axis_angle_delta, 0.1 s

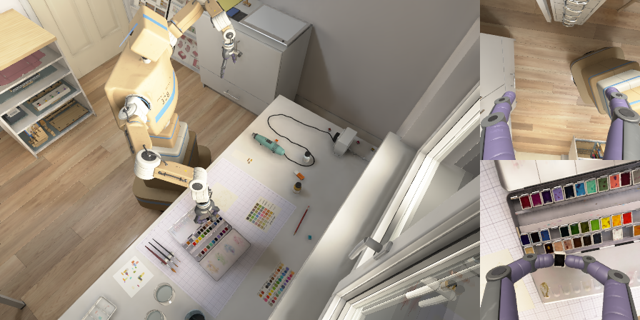R 405 -581 42, 9 -10 -99, -77 -64 0, 13, tips 0 -16 130, 0 14 131. L 370 291 192, 0 0 -100, -34 -94 0, 126, tips 0 75 146, 0 -74 147. Base. Camera 592 -1121 1406, -5 55 -84, 99 13 2

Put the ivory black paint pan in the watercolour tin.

right position: -2.3 -4.1 -0.2; rotation: -0.01 -0.05 1.00 8.0; gripper: 1.0; thumb: 0.0 0.1 0.0; index: 0.0 -0.2 0.0
left position: 0.0 0.0 0.0; rotation: -0.06 1.00 -0.02 0.1
base: 0.0 0.0 0.0
